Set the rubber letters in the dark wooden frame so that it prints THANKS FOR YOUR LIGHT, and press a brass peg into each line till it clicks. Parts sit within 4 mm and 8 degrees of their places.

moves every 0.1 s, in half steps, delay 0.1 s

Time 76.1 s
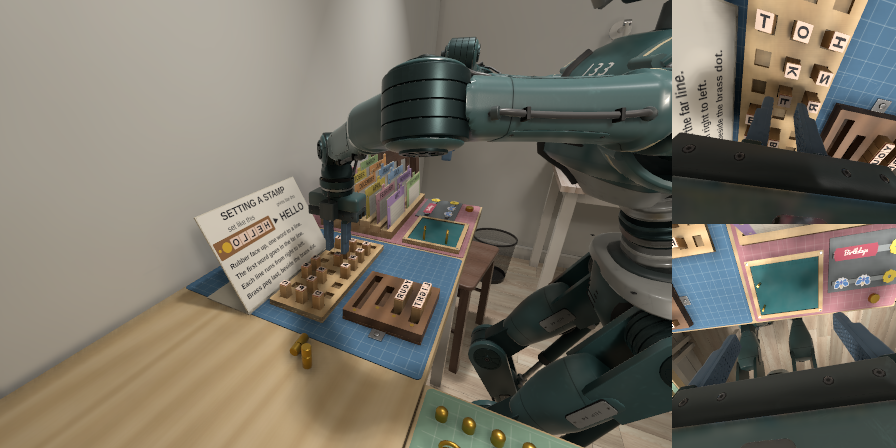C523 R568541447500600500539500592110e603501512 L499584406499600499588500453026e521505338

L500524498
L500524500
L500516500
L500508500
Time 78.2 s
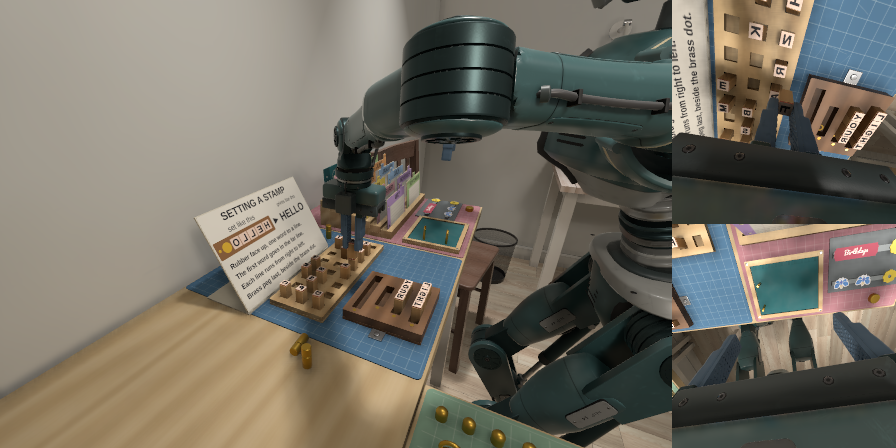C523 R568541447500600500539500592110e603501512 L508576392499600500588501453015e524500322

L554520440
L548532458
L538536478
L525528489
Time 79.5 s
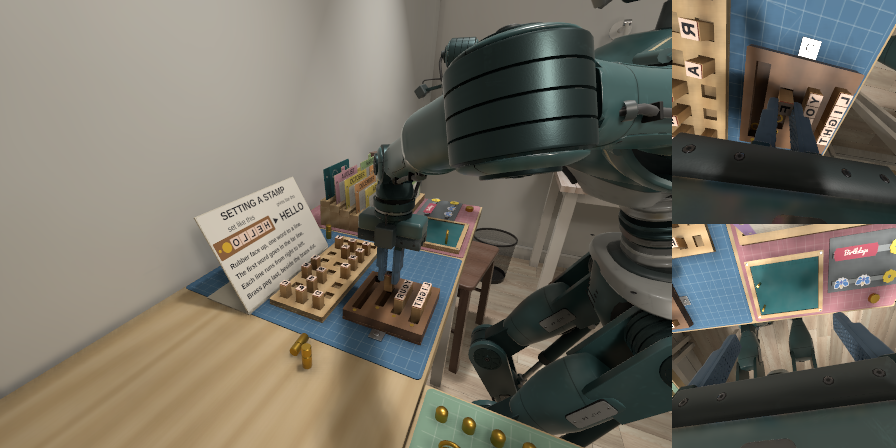C523 R568541447500600500539500592110e603501512 L523585378500600500588500453015e528503308

L500512500
L500510502
L500510502
L500510502
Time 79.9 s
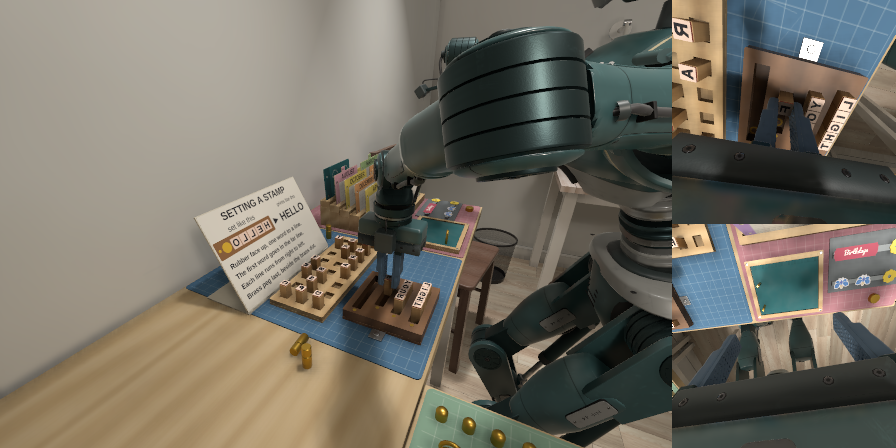C523 R568541447500600500539500592110e603501512 L523587378500600500588500453015e528504309

L500510502
hold
L500502500
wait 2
L500502500502500500510
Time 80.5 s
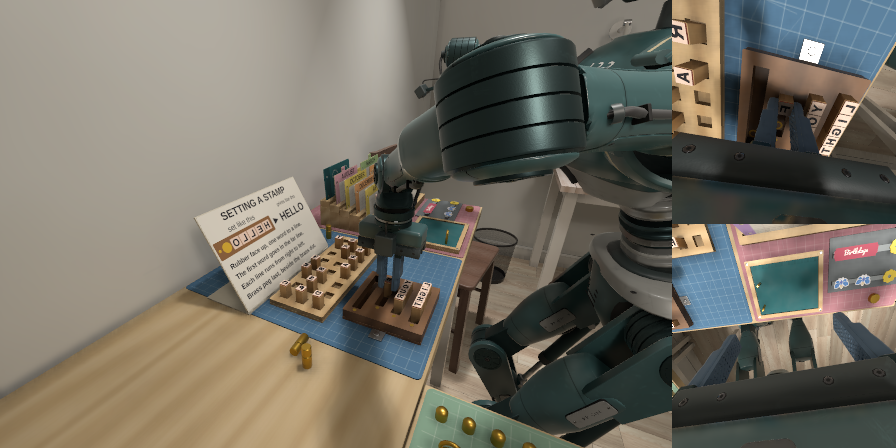C523 R568541447500600500539500592110e603501512 L523588378500600500588500453015e527504309

L500502500502500500508
hold
hold
L500488500
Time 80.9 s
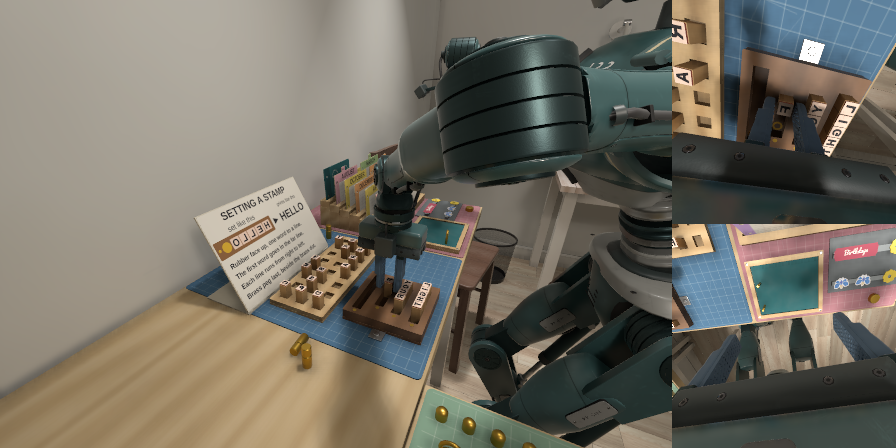C523 R568541447500600500539500592110e603501512 L523589378500600500588500453023e528505309

L500466500
L494454519
L483462550
L472478578
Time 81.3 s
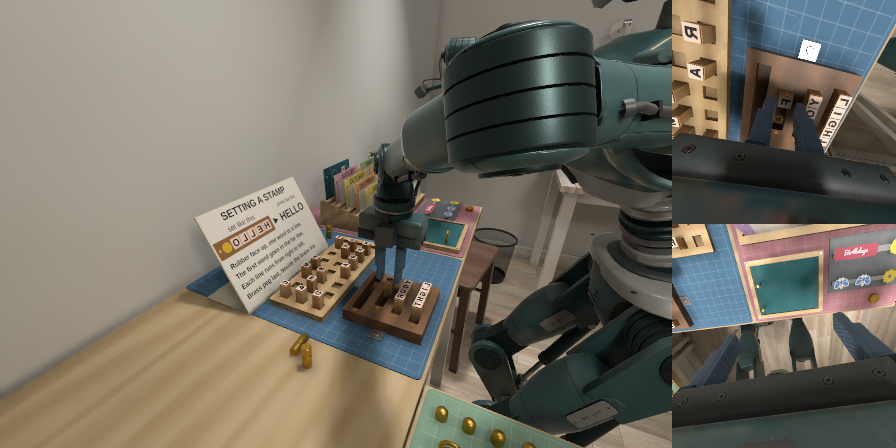C523 R568541447500600500539500592110e603501512 L522583380500600501588501453023e528502309

L468492590
L468498594500500500503
L466500594e484498594
L467500596e491500596
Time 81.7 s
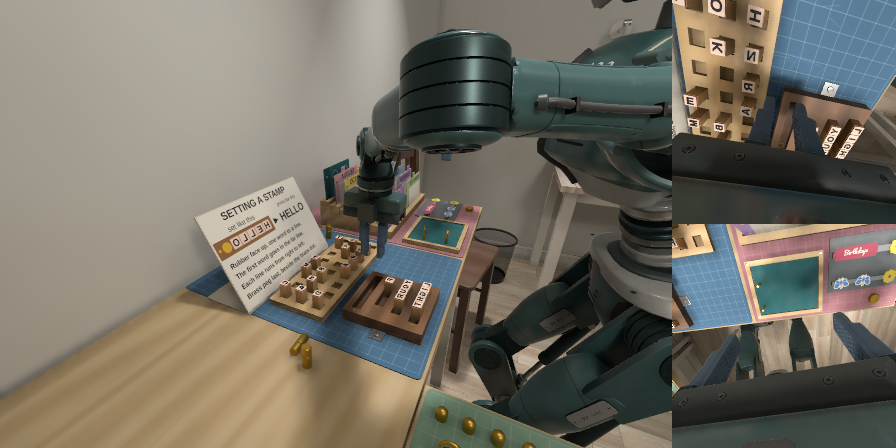C523 R568541447500600500539500592110e603501512 L516580398500600500588500453025e522502326

L466498594e496510593
L473506582
L478520559
L488524534
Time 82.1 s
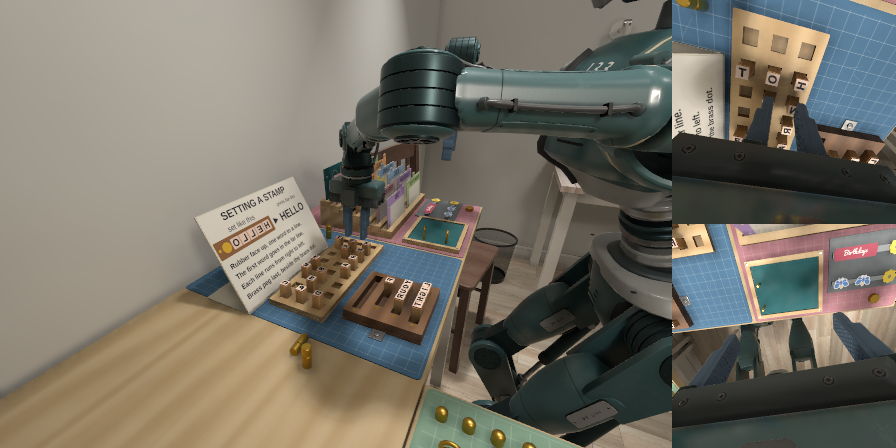C523 R568541447500600500539500592110e603501512 L509580417500600500588500453026e521504346

hold
L498504502
L500500500
hold
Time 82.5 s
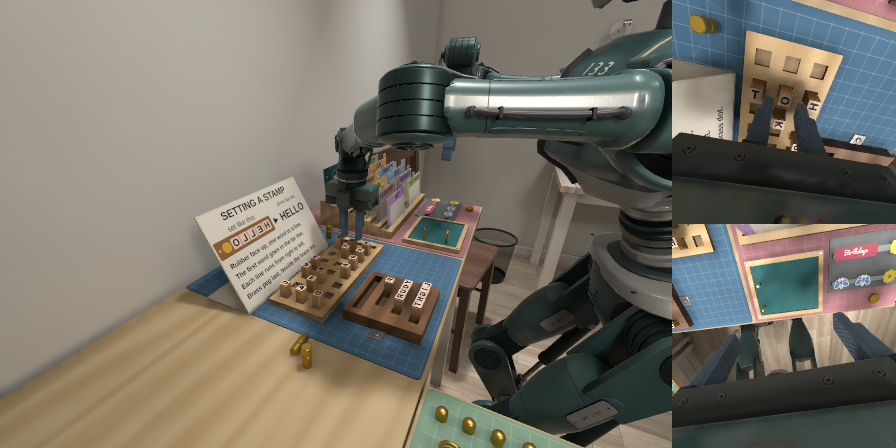C523 R568541447500600500539500592110e603501512 L507583421499600500588501453026e522506351

L500506500
L498518500498500500500
L500526500
L500524500
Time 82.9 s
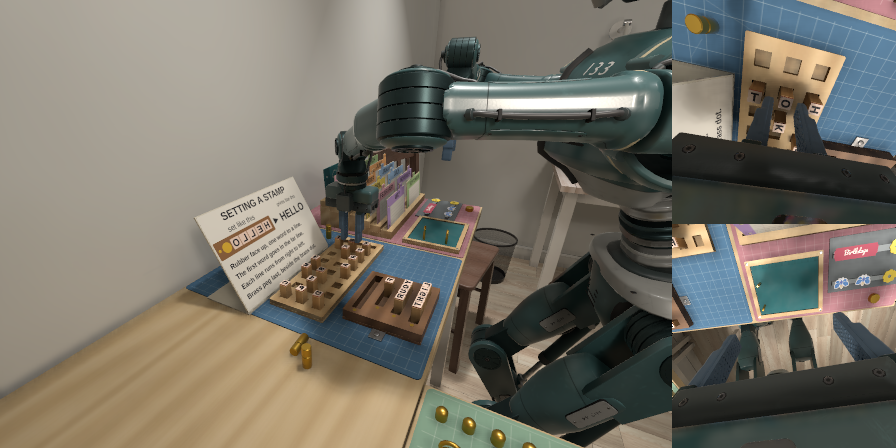C523 R568541447500600500539500592110e603501512 L507586422499600499588500453026e522507352

L500516500
hold
hold
L500500500500500500497
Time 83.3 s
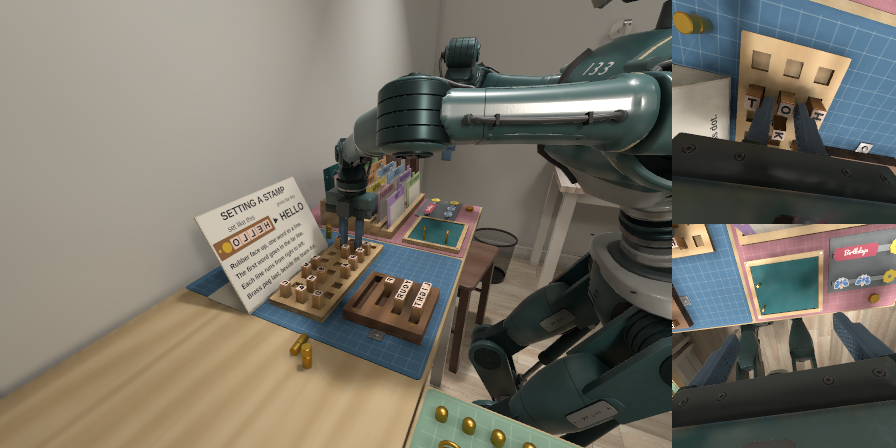C523 R568541447500600500539500592110e603501512 L507589422499600499588500453026e522509352

L500500500500500500497
L500500500500500500476
hold
hold
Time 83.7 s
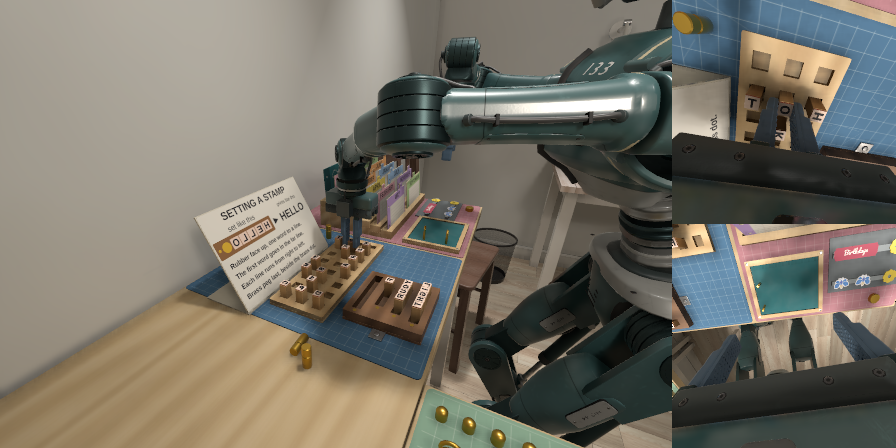C523 R568541447500600500539500592110e603501512 L507589422499600499588500453016e522509352

hold
L500496500
L500476500
L502454496
L503440475
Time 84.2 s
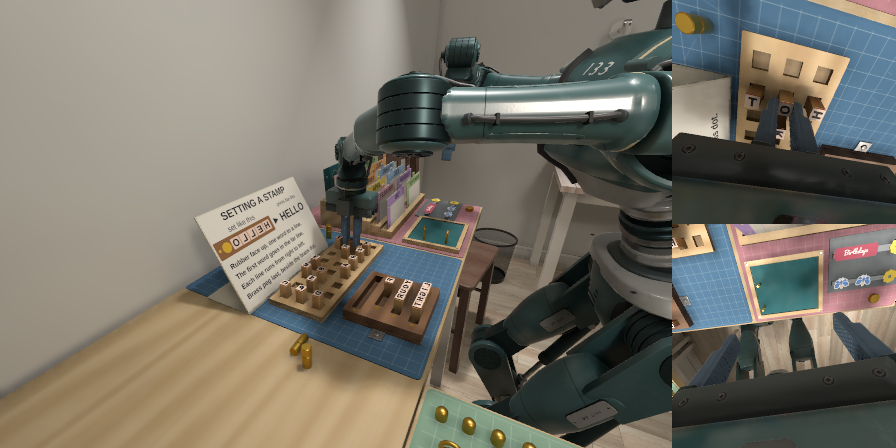C523 R568541447500600500539500592110e603501512 L507587422499600499588500453015e522508352

L507442451
L512464424
L518488407
L519500399
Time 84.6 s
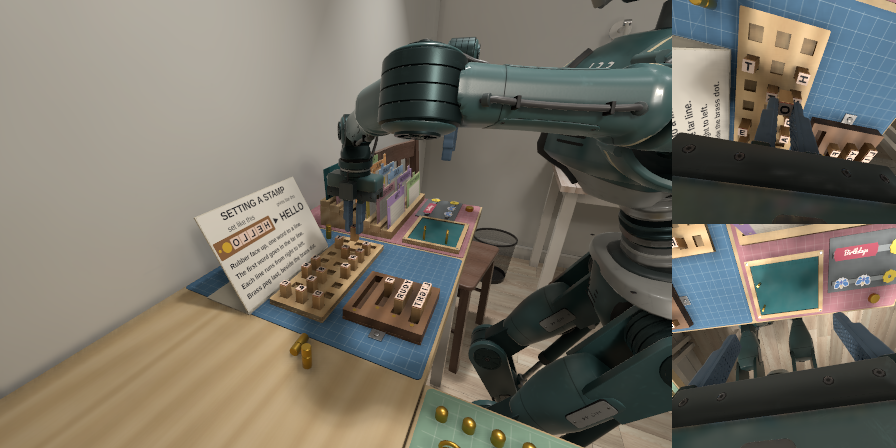C523 R568541447500600500539500592110e603501512 L509576412499600500588501453015e521501341

L519502397e515486402
L517502398
L519504399
L522512409
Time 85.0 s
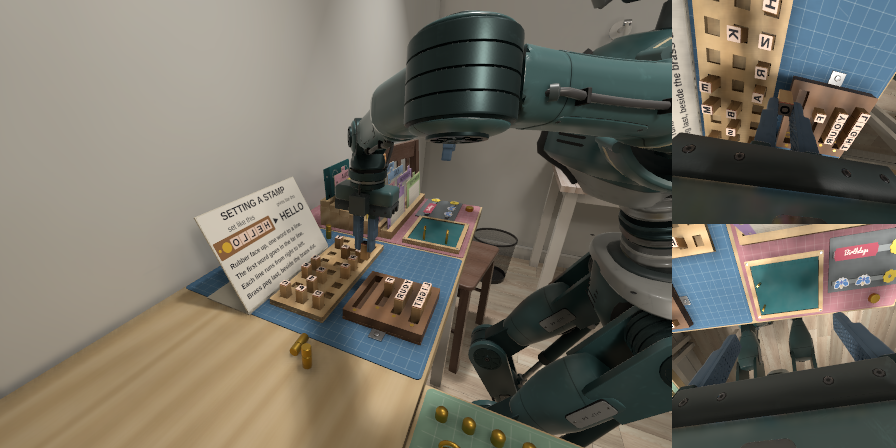C523 R568541447500600500539500592110e603501512 L513576390499600500588501453015e524499319

L528522424
L529532454
L526538483
L516526498
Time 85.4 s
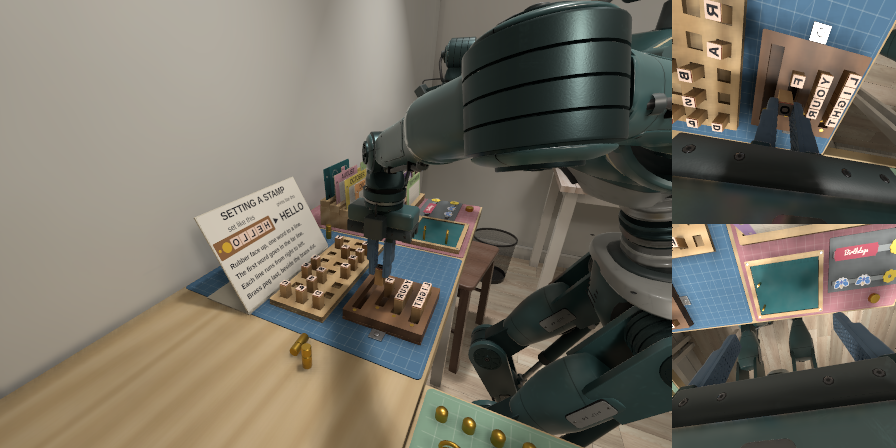C523 R568541447500600500539500592110e603501512 L519580375500600500588500453015e530502304

hold
hold
L500500500
hold
L500504500
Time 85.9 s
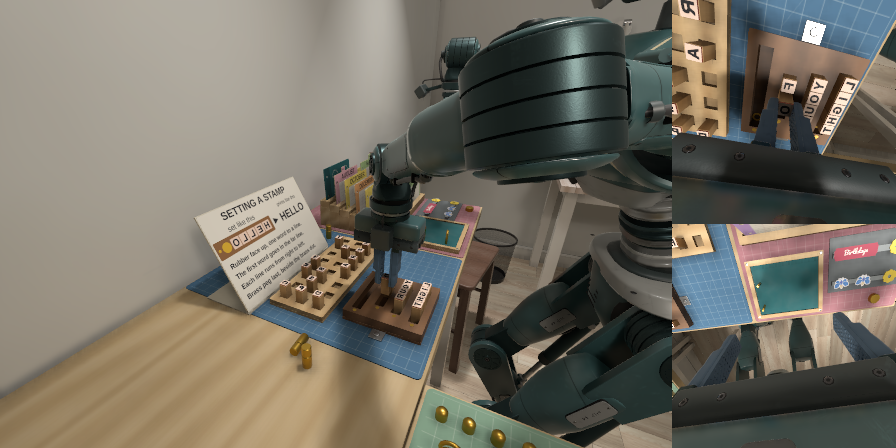C523 R568541447500600500539500592110e603501512 L521584374500600499588500453015e530503305

L502508502
L502510502
L500510502
L500510500
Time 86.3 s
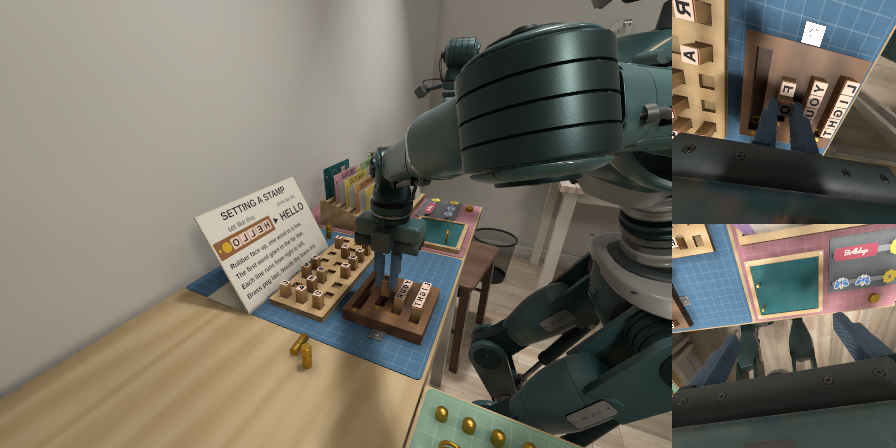C523 R568541447500600500539500592110e603501512 L521585375500600499588500453015e530504305

L500512500
L500512500
L500510502
L500508502
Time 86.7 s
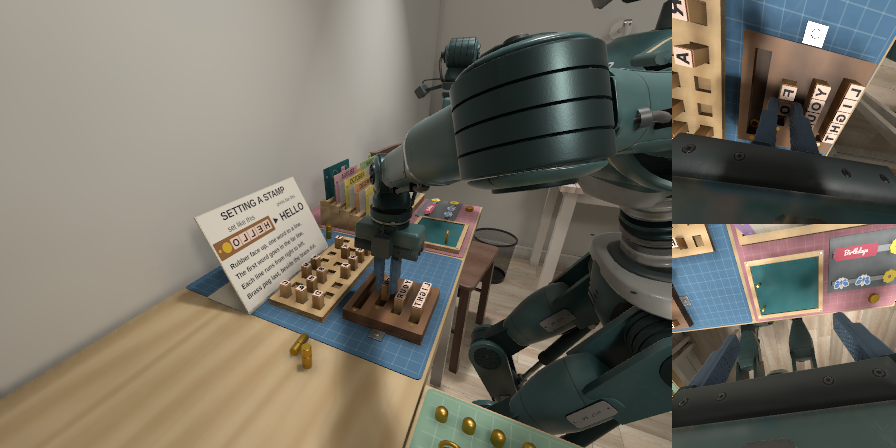C523 R568541447500600500539500592110e603501512 L521588375500600499588500453015e529505306

L500506502
L500504500
hold
hold
L500502500502500500510
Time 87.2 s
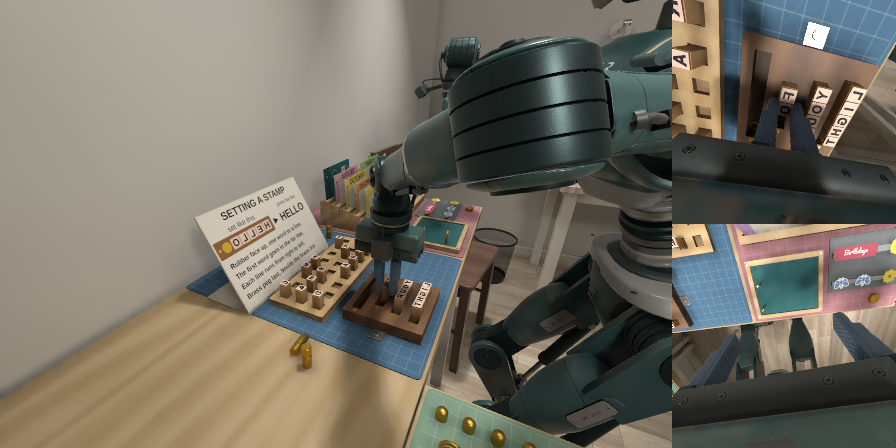C523 R568541447500600500539500592110e603501512 L521589375500600499588500453015e529505306

L500502500502500500508
hold
hold
L500490500
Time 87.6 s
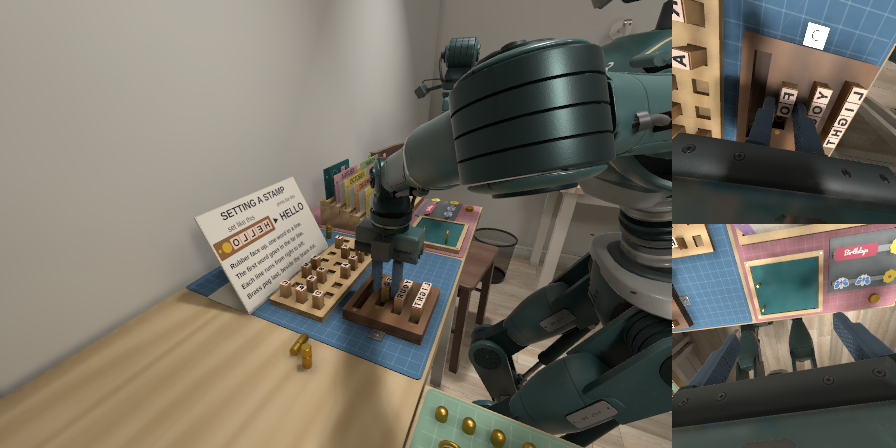C523 R568541447500600500539500592110e603501512 L521589375500600500588500453023e529505306

L500470500
L493458513
L482462534e487476530
L468474558
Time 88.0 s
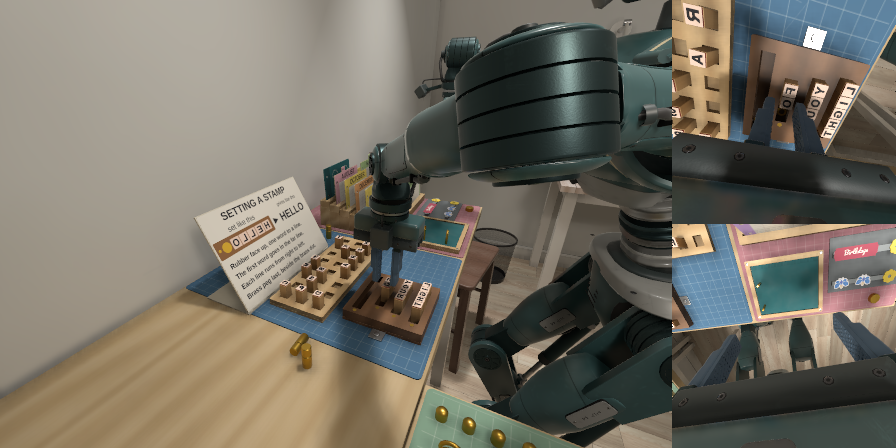C523 R568541447500600500539500592110e603501512 L520583377500600500588500453023e529504305

L460488573
L457496579498500500503
L457500581
L464506570
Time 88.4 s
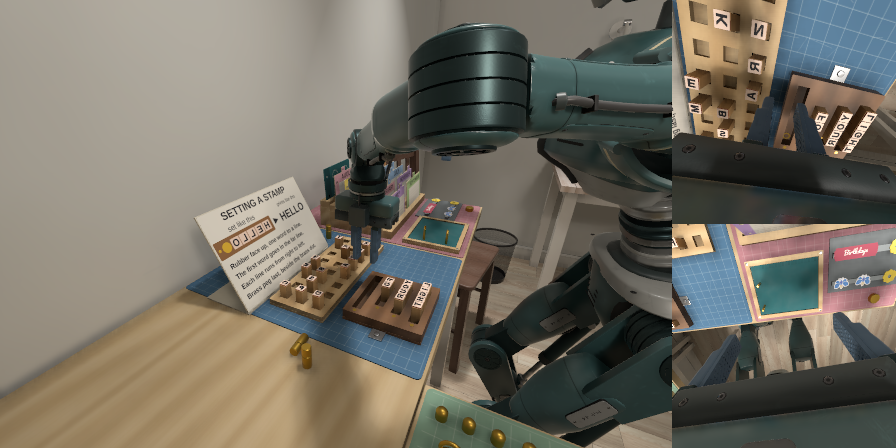C523 R568541447500600500539500592110e603501512 L511580392500600499588500453026e524501320

L475520547
L487522524
L495512509
hold
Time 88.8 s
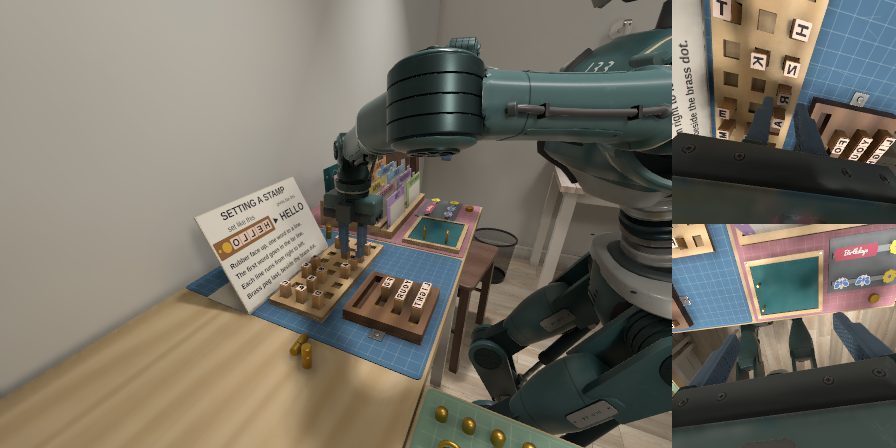C523 R568541447500600500539500592110e603501512 L507583401500600499588500453026e522504332

L500500500
hold
L500506500
L500518500
L500526500
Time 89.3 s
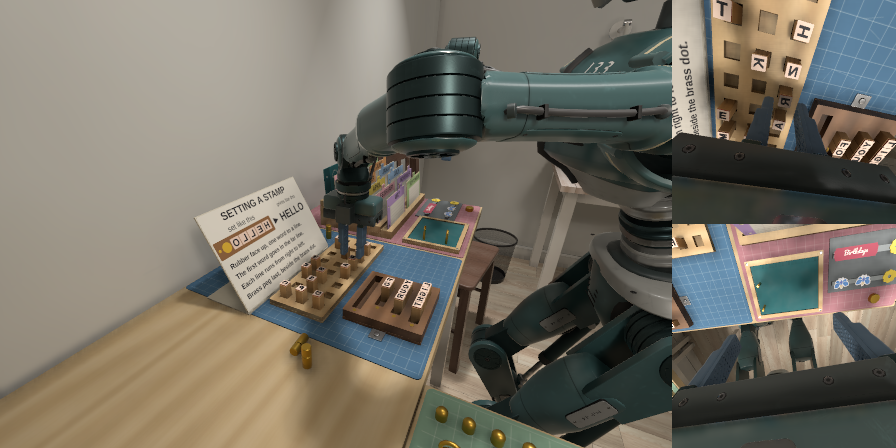C523 R568541447500600500539500592110e603501512 L507584401500600499588500453026e521505332

L500524500
L500516500
hold
hold
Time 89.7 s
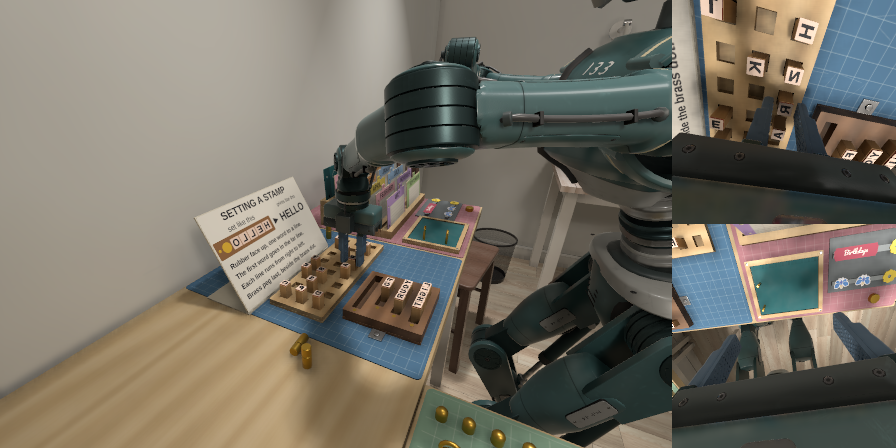C523 R568541447500600500539500592110e603501512 L507589401500600499588500453026e521507333

L500500500500500500497
L500500500500500500497
L500500500500500500477
hold
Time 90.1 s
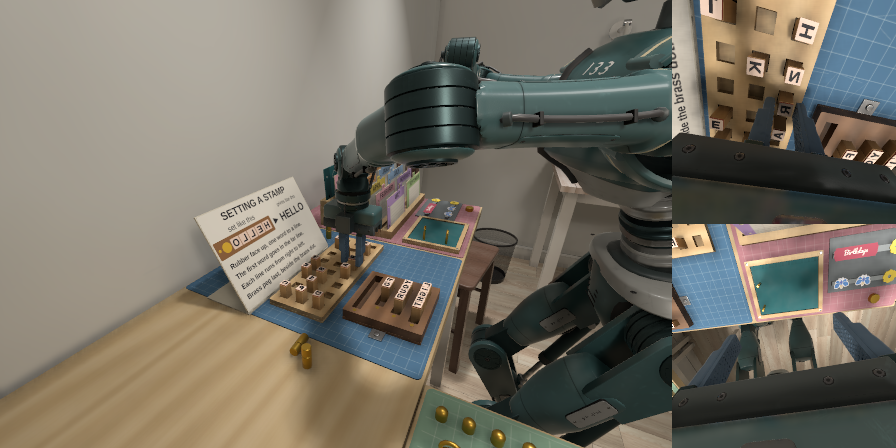C523 R568541447500600500539500592110e603501512 L507589401500600499588500453019e521507333

hold
hold
L500498500
L500480500
L500458496
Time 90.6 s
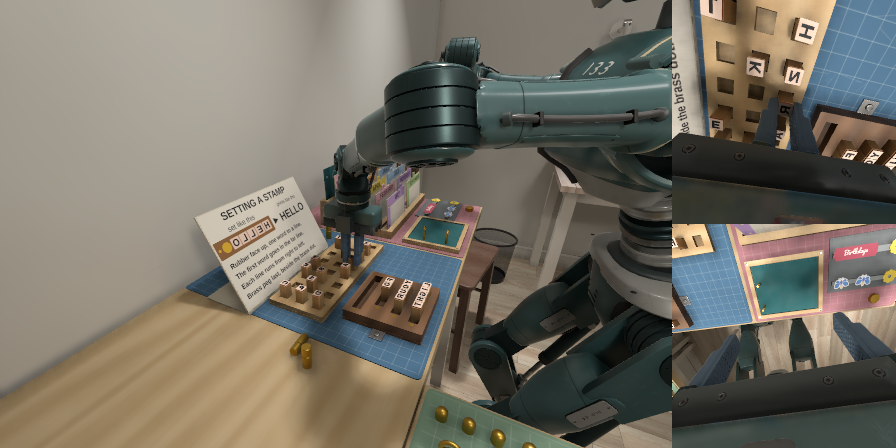C523 R568541447500600500539500592110e603501512 L507588401500600499588500453015e521507333

L504442483
L508442465
L515460438e515474432
L519484417e521484417
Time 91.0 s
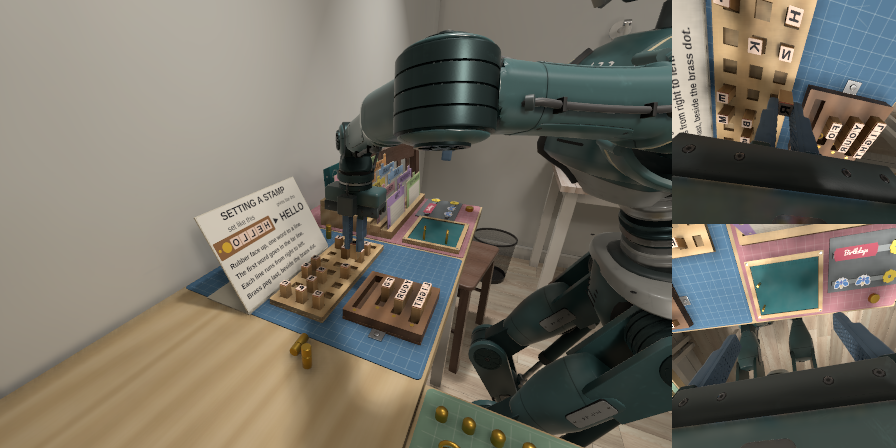C523 R568541447500600500539500592110e603501512 L508577396499600500588500453015e522502327

L522500407500500500500e528490410
L522504409e533500414
L528514422e532506426
L530524440
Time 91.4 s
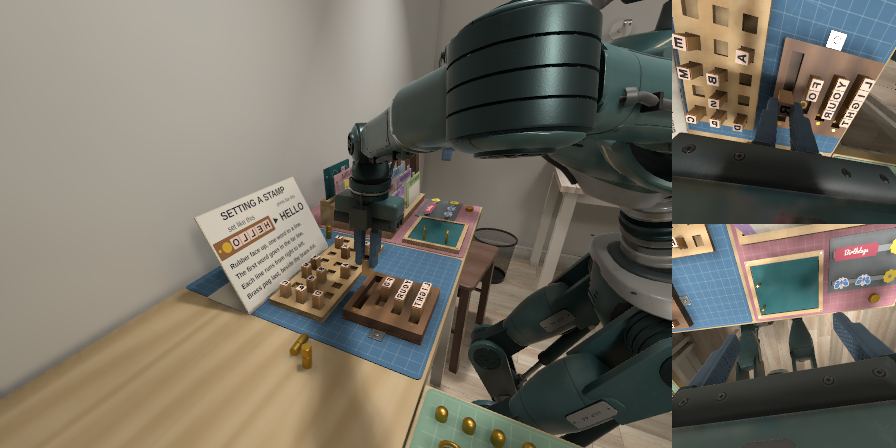C523 R568541447500600500539500592110e603501512 L513577377499600500588501453015e528500309

L528534465
L525536487
L516524498
hold
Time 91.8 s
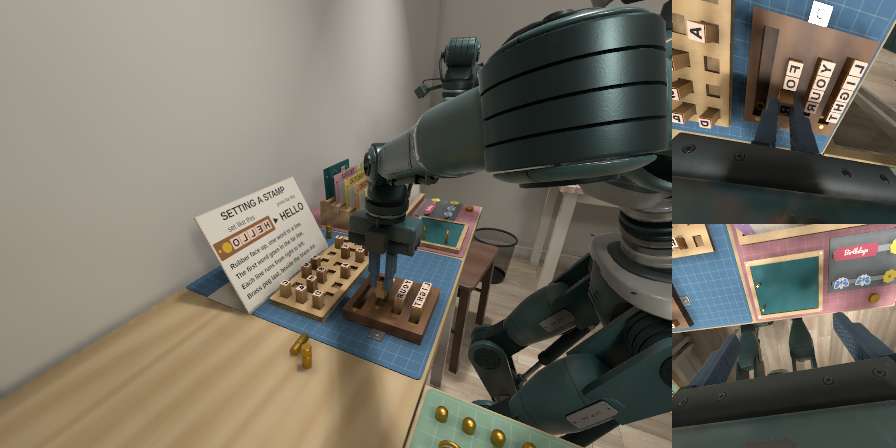C523 R568541447500600500539500592110e603501512 L519583371500600500588500453015e532502301

hold
hold
L500500502
L500504504
L500508504
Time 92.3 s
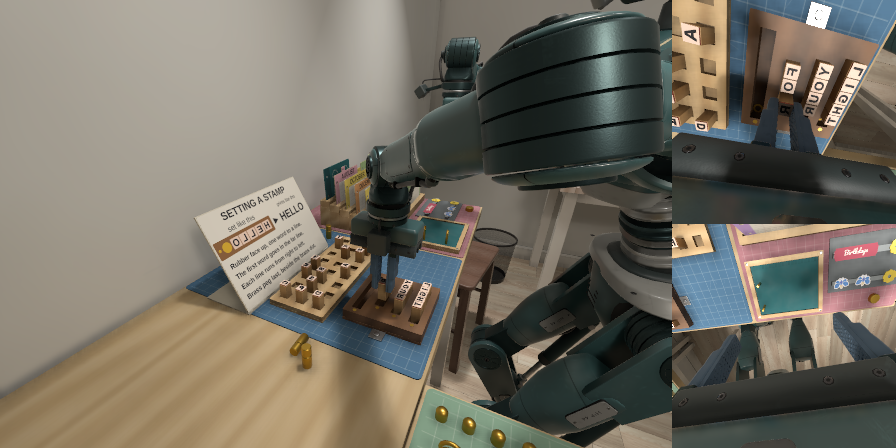C523 R568541447500600500539500592110e603501512 L519584371500600500588500453015e532503301

L500510502
L500512500
L500512500
L500512500
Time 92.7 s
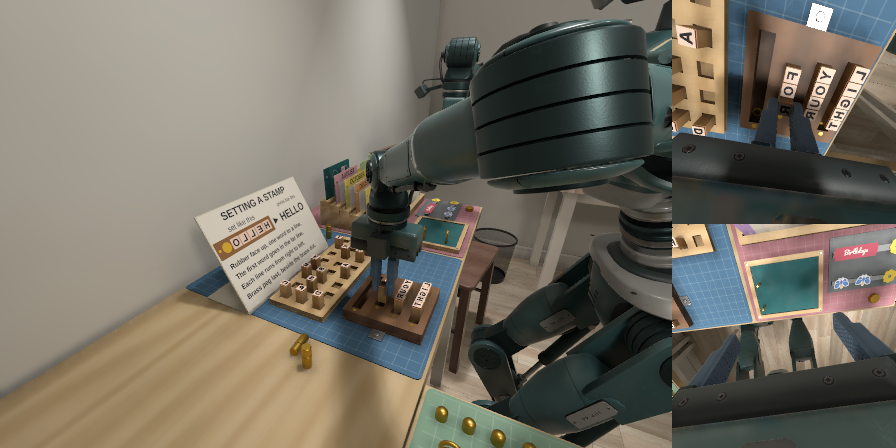C523 R568541447500600500539500592110e603501512 L519586371500600500588500453015e531504302

L500510500
L500510502
L500510502
hold
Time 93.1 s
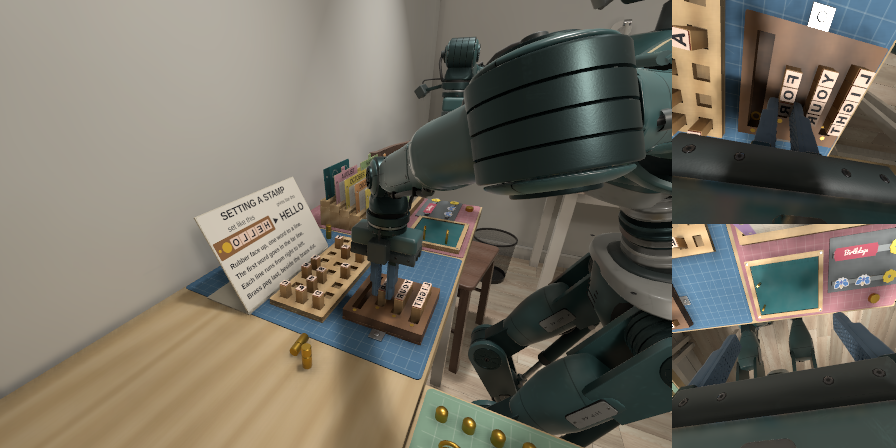C523 R568541447500600500539500592110e603501512 L519588372500600500588500453015e531505303

hold
L500502500502500500510
L500502500502500500508
hold
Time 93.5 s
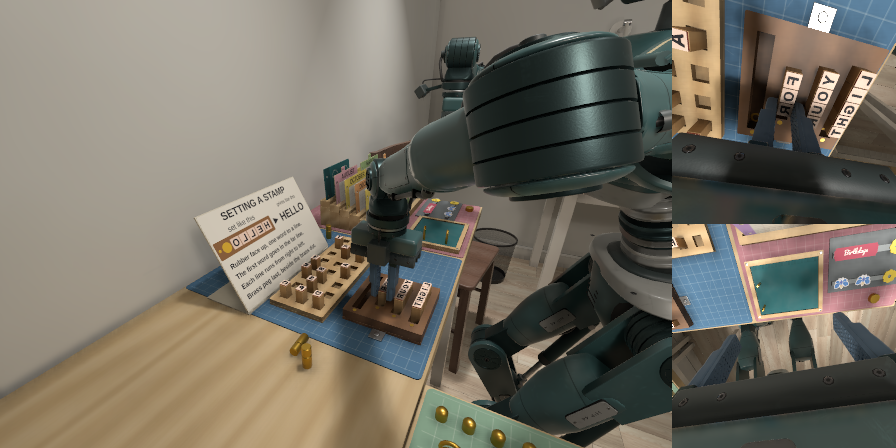C523 R568541447500600500539500592110e603501512 L519589372500600500588500453022e531505303

hold
L500496500
L500476500
L499456506500506500500
L488458536500530500500
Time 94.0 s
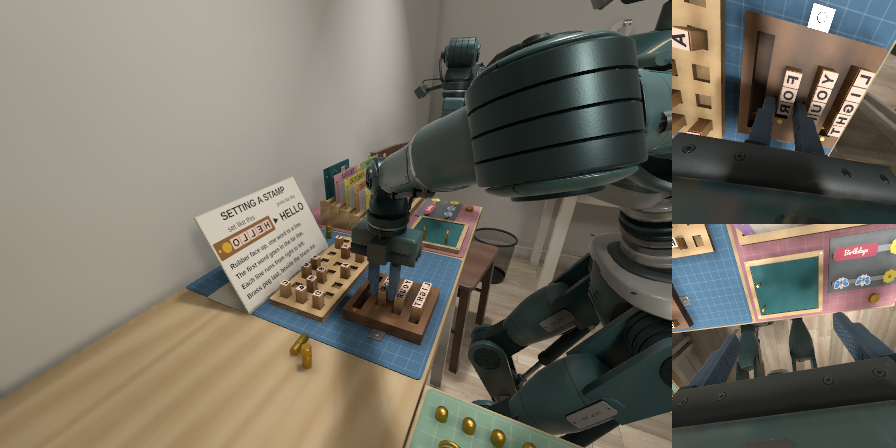C523 R568541447500600500539500592110e603501512 L519587372500600500588500453023e531504302

L476472569498556500500
L468486590498572500500e462488591
L467496596500578500500e467494596
L465498599502580500500
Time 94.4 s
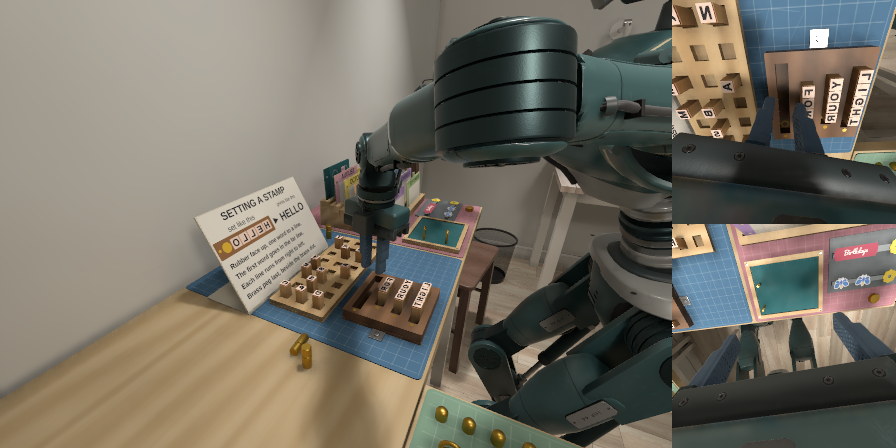C523 R568541447500600500539500592110e603501512 L515580384500600499566500425023e526501314

L465500599502580500503
L465500599502580500500
L467500598502580502500
L467498598502580502500
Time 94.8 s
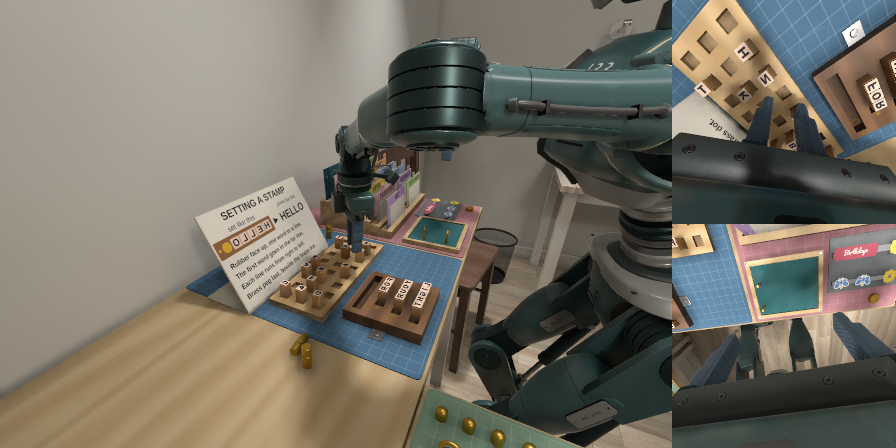C523 R568541447500600500539500592110e603501512 L507580405501600500514500401026e521503334

L466502594500578502500
L472514576500562502500
L481524548500542500500
L490518521502522500500
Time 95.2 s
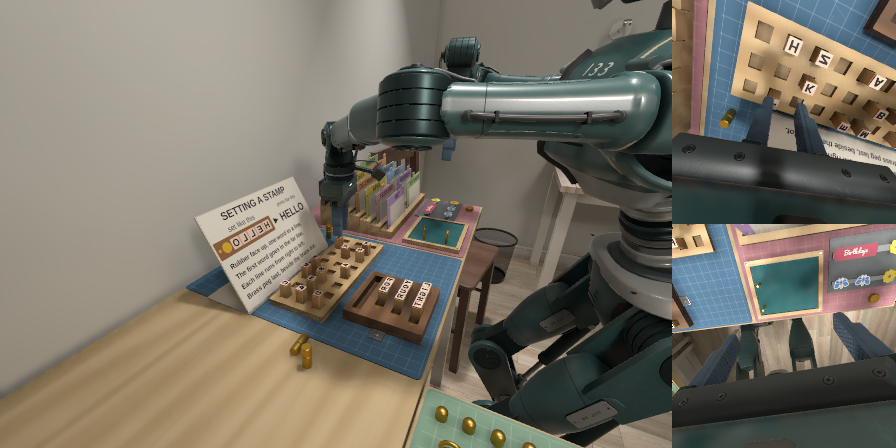C523 R568541447500600500539500592110e603501512 L500581424500600500461500408026e522508355

L497508506
hold
hold
L500512500498498502500
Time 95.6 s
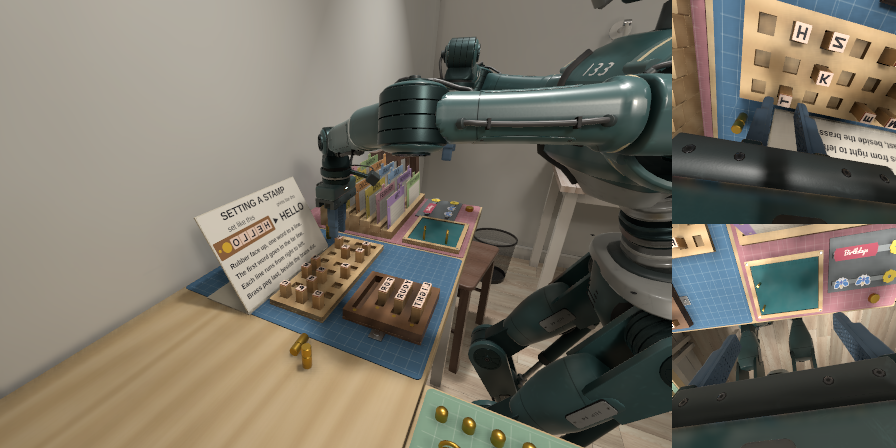C523 R568541447500600500539500592110e603501512 L499584427501600500452501412026e523510358

L500522500
L500526500
L498520500500500500497
L500512500500500500497
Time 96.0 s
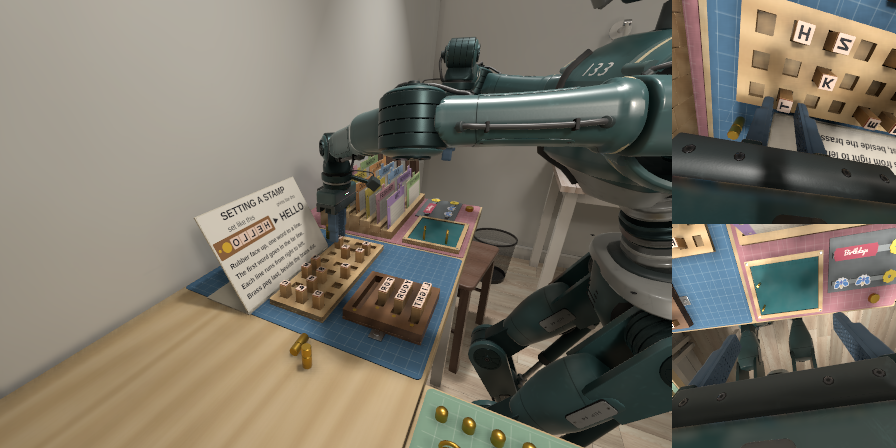C523 R568541447500600500539500592110e603501512 L499587427500600499453499412026e523512359

L500504500500500500477
hold
L500500500
hold
